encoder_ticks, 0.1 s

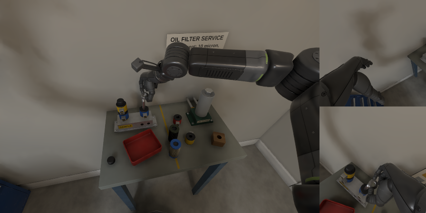R joints 112 37 -99 104 77 -56 65, 540 -51 965, -6 24 -97, 97 24 0, 14, tips 17 25 107, 17 65 108, 6 43 68, -10 42 60, -21 41 54. L joints 120 63 -64 94 85 -104 29, 468 369 1187, 0 0 -100, -100 0 0, 96, tips 15 12 123, 21 -106 124, 4 -106 125, -13 -107 122, -28 -104 102. Torso joints 218. Base. Head -12 38. Camera 135 -17 1307, 69 -17 -70, -21 -98 3
3317,2470,923,3227,2919,1416,2786,14,17,25,107,17,65,108,6,43,68,-10,42,60,-21,41,54,3413,2764,1318,3115,3010,864,2375,96,15,12,123,21,-106,124,4,-106,125,-13,-107,122,-28,-104,102,218,0,0,2048,1907,2481

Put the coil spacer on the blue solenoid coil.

3322,2463,908,3231,2918,1435,2794,12,17,27,106,18,61,106,6,44,67,-10,42,60,-21,41,53,3414,2764,1318,3115,3010,864,2376,96,15,12,123,21,-106,124,4,-106,125,-13,-107,122,-28,-104,102,218,0,0,2048,1907,2480
